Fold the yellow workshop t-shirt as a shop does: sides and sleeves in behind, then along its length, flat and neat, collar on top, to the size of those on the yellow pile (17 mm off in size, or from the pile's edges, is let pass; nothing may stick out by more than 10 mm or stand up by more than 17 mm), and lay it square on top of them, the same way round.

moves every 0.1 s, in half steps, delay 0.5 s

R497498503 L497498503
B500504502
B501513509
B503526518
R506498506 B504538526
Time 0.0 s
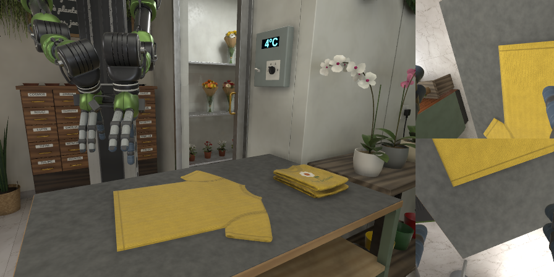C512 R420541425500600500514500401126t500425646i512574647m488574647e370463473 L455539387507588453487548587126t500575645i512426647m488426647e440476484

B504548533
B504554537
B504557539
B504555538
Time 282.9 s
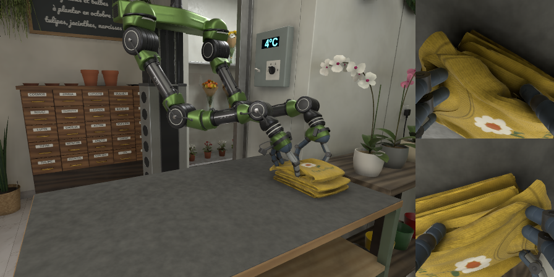C512 R577576470537590522463492593087t500447645i512553647m488549646e474534515 L603576486472594479576509436079t500549646i512452647m488453646e548534572

Ri500493500m500495500 Lt500503500i500499500m500502500
Lt500496500i500503500m500504500
L497510500t500492500i500506500m500507500
hold
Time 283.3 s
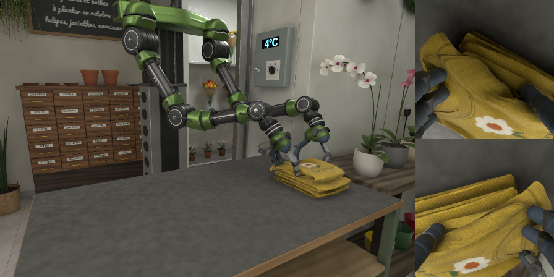C512 R577576470537590522463493593087t500447645i512553647m488548646e474535515 L603576486472594479576508435081t500550646i512451647m488453646e548534572

L496510502t500494500
L496510502502500501500
Lt500496500
hold
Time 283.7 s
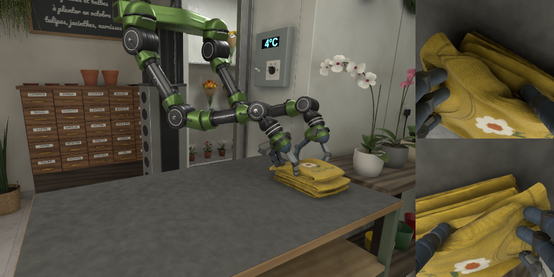C512 R577576470537590522463493593074t500454645i512550646m488542646e474535515 L603576486472594479576508435079t500549646i512451647m488454646e548535572

Lt500497500
Rt500502500
Lt500498500
Li500504500m500499500
Ri500497500
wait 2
Lt500498500
hold
R497504500505498504500t500500501i500498501m500502501 L496506502505500504500t500500501i500502501m500498501
R498498496515498507500t500490503i500507502m500512502 L497500500511496512500t500510502i500493502m500488502
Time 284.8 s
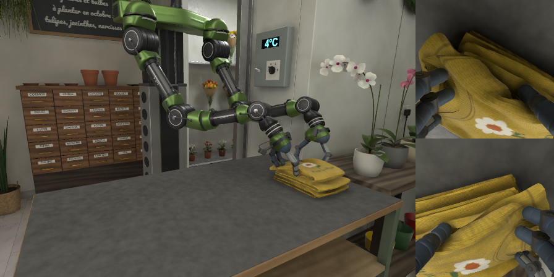C512 R577576470537590522463493593073t500454645i512549646m488541646e474535515 L603576486472594479576508435074t500546645i512452646m488459646e548534572

R499492492525496510500t500481503i500519502m500523502 L498496499516496518500t500521502i500480502m500477502
R498490490531498513500t500473500i500522500m500525500 L501492498519496524500t500524501i500476500m500475500
R496492489530498511500t500475497i500517498m500519498 L504494498519498524500t500523498i500482498m500481498
R493496489527500512500t500477494m500512498 L508498499519498521500t500524494m500488498
R492498491521500509500t500481493i500503499 L509500502516500518500t500522492
R489500494516500508500t500483493 L506502505514500514500t500521492
R488500495 L506502508t500517492
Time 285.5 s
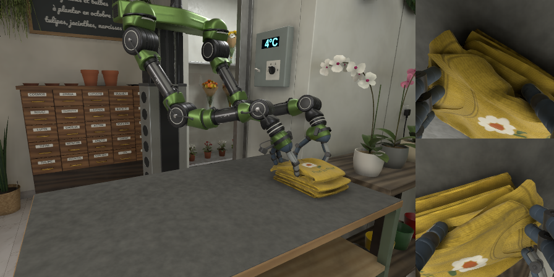C512 R576574470535589528462486592097t500445649i512562648m488558649e476533513 L603574486468593482576514436097t500554648i512439649m488442649e549533570

R484496500505500504500 L504496511506498505500t500512494
R480490499500502503500t500495497 L504490514502498501500t500508496
R477482499497502500500t500498499 L506482518500498497500t500504497
R479472501496500499500t500505502 L506474518498500496500t500497501
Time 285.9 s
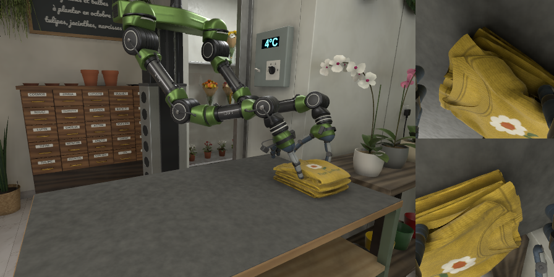C512 R576572469531587539463473589126t500424646i512574647m488574647e479528508 L604572486459591489574526438126t500574646i512426647m488426647e555527566

R482476503496498499500t500508504 L503474515t500491504
R487480503494498501500t500508503 L500480510498500496500t500491505
R493482499490496502500 L501482506498500493500t500493504
R496478499487494503500t500502501 L502480501499502489500t500496502
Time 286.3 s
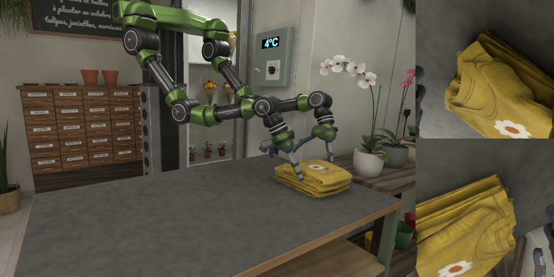C512 R574572468529587541463471588126t500416641i512574647m488574647e479528507 L605572487457590491574529439126t500587640i512426647m488426647e556526565

R497472497483490505500 L502472501499502486500
R497466497479488506500 L500466503498504483500
R497462497475486508500 L500462503498504480500
R500460497472486508500 L499460502498504477500
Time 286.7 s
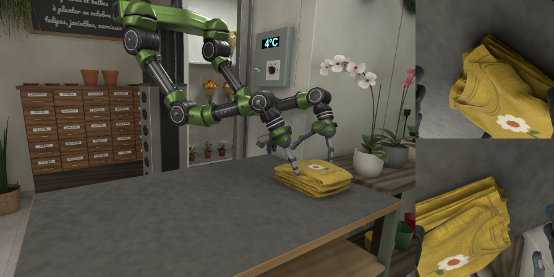C512 R572568468529588538463474589126t500424645i512574647m488574647e477530509 L606568490460591490575526439126t500577645i512426647m488426647e555528567

R503458497471484507500 L498460499499504476500
R507460495471484507500 L498460499499504476500
R508462494471484507500 L495464496499504476500
R511466493471484507500 L494466495499504476500
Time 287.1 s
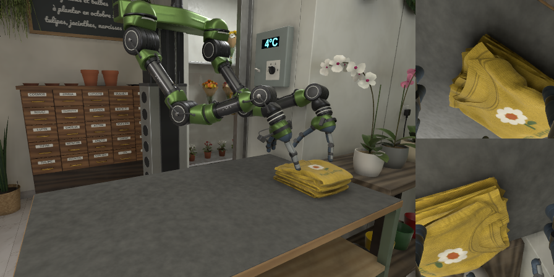C512 R571563468524592530458482589126t500424646i512574647m488574647e478530510 L606563490467594490575519437126t500575646i512426647m488426647e553529568

R512470495472486508500 L494470495498504477500
R512474495475488505500 L494472495498502480500
R513478497479490506500 L494478495498502483500
R510484498483490505500 L494484495499502486500
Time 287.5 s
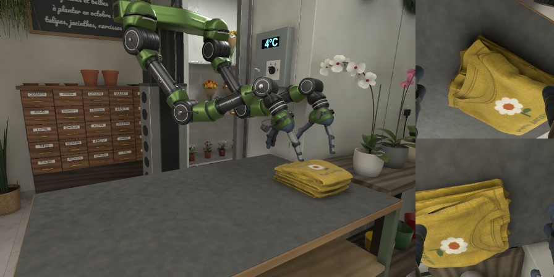C512 R572558467519596519452492587126t500425646i512574647m488574647e480529511 L607558489478597490576510436126t500575646i512426647m488426647e551530568

R507488498487494503500 L495488496
R504494498492496501500 L497492497499502494500
hold
hold
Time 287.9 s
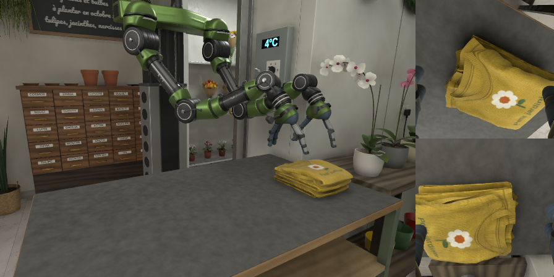C512 R574554465514599506446503584126t500425646i512574647m488574647e483528513 L606554489489599489575501434126t500575646i512426647m488426647e548532568

L497498500
R497498500
hold
hold
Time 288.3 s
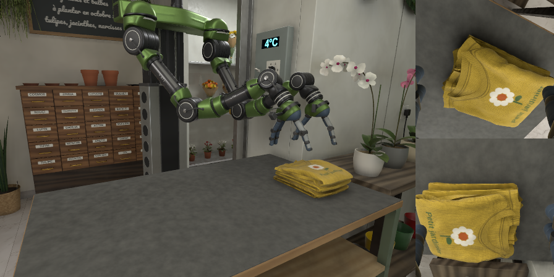C512 R575552465513599500443508581126t500425646i512574647m488574647e484527514 L606552488494599489575497434126t500575646i512426647m488426647e547532568

R498500499 L498500499
R501502498 L500502497500500497500
R504506495498500499500 L502506494498500496500
R508510494496502499500 L506510489497500495500
R513514490493502496500 L510516482494500492500
R520516485491504495500 L515518476493500489500
R524520483489504494500 L517522470493500489500
R526522480489504494500 L521522465493500486500
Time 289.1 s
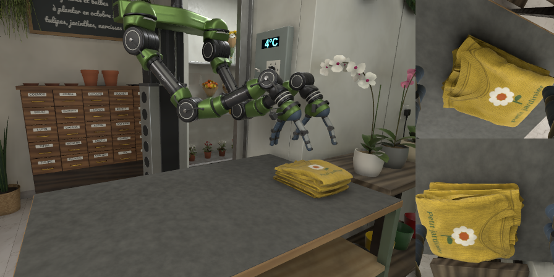C512 R576552464513599499442508581126t500425646i512574647m488574647e484527514 L606552487495599489575496433126t500575646i512426647m488426647e547532567

R529524480488504495500 L522524464493500486500
R529524480488504495500 L522524464493500486500
R527528483488504495500 L519528467492500488500
R524532486489504494500 L517530470492500488500
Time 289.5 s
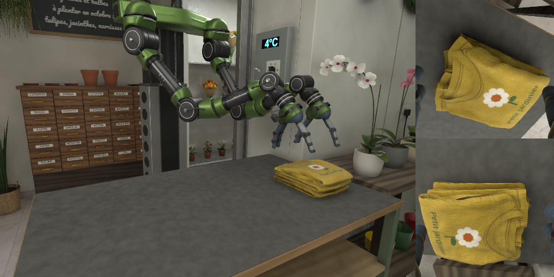C512 R578554463514599496443511582126t500425646i512574647m488574647e485527514 L608554485498599486574492434126t500575646i512426647m488426647e546533568

R520536488489504494500 L513534475492500488500
R516538490489504494500 L509536479493500486500
R509538495491504495500 L506536487493502489500
R504534498493502496500 L501534493495502491500
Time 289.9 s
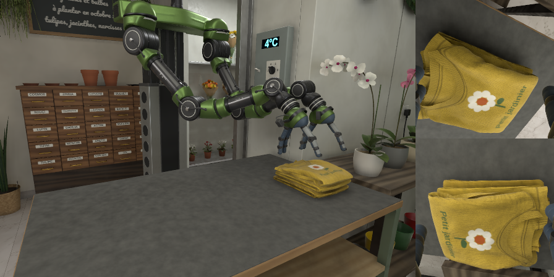C512 R583558460516598490446517582126t500425646i512574647m488574647e487525514 L612558479505598483573485434126t500575646i512426647m488426647e546532566

R500528500494502498500 L500526497495500493500
R498520499 L498518499497500495500
R497512500497502497500 L498512499
R497508500 L497508500
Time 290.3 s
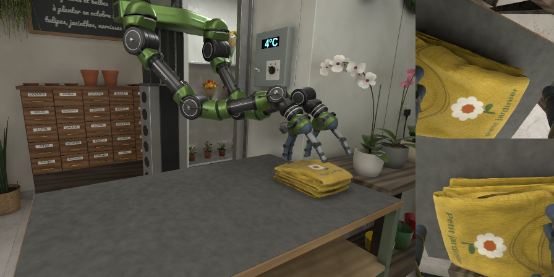C512 R587563457519597485448523582126t500425646i512574647m488574647e488524514 L615563475511597479572478435126t500575646i512426647m488426647e545532566

R497506500 L499506502
R497506500 L499506502
R499506502 L499506502
R499506502 L497506500
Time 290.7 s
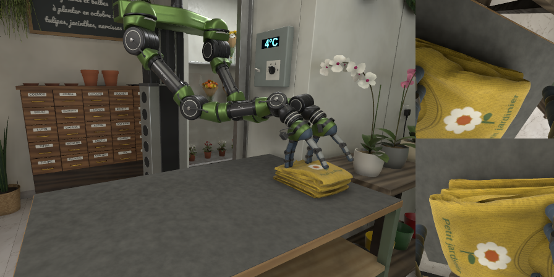C512 R588568457520596481449527582126t500425646i512574647m488574647e487525515 L616568474515596477571473435126t500575646i512426647m488426647e544533567

hold
hold
Rm500499500 L497504503
R496502502i500501500 Lm500501499
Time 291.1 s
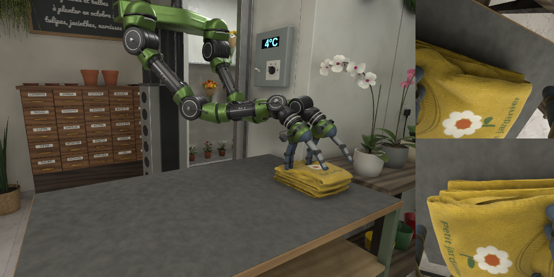C512 R587570457520596480450528582126t500425646i512574647m488574647e487525516 L616570474515596476571472435126t500575646i512426646m488426647e544534568

R495502503 L496502505
R493502505 L495502506
R494502508 L494502508
R492502509 L492502509
R491502511 L493502512i500499500
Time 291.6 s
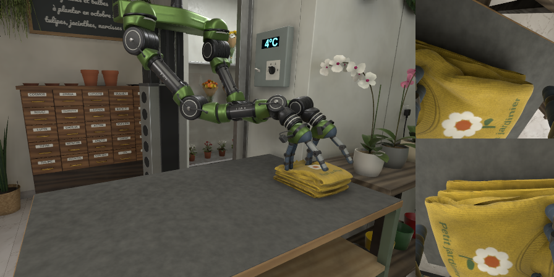C512 R588570457520596480450527582126t500425646i512574647m488574647e487525515 L615570473515596477571473435126t500575646i512426646m488426647e544534567

R491502511i500503499m500501499 L491504514i500498500m500499501
R491502511 L491504514i500497499
R491502511m500502499 L491504514i500495499
R491502511i500503499 L491504514i500494498
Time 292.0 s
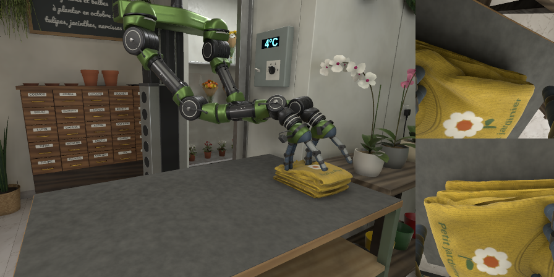C512 R587570457520596480450527582126t500425646i512573647m488573647e487525516 L615570474515596477571473435126t500575646i512427647m488427646e544534568

R491502511i500503499 L491504514i500493498
R491502511m500502500 L493504512i500493497
R492500509i500503499 L494504511i500493496m500499499
R494500508i500504498m500503499 L494504508i500493496
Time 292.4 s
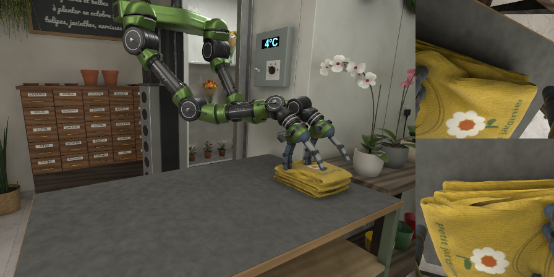C512 R586570458520596480450527582126t500425646i512573647m488572647e486526517 L614570475515596476571473435126t500575646i512430648m488426647e543535569

R495502506 L495504506i500492496
Lm500498499
Ri500502499 L496502505
R497500503
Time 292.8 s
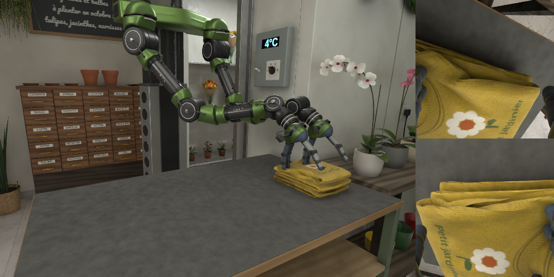C512 R585570459520596480450527582126t500425646i512573647m488573647e485528517 L613570477515596476571473435126t500575646i512429648m488427647e542536570

hold
hold
Ri500501500 Li500497499
Rm500501500
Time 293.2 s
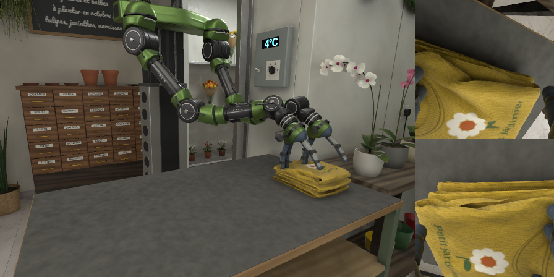C512 R585571460520596480450527582126t500425646i512575646m488574646e484528518 L613570478515596476571473435126t500575646i512425646m488426647e541537571

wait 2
Ri500501499 Li500498500m500499500
hold
Ri500501499
Rm500501499 Li500498499
hold
Ri500501500 Li500498499
Ri500500501
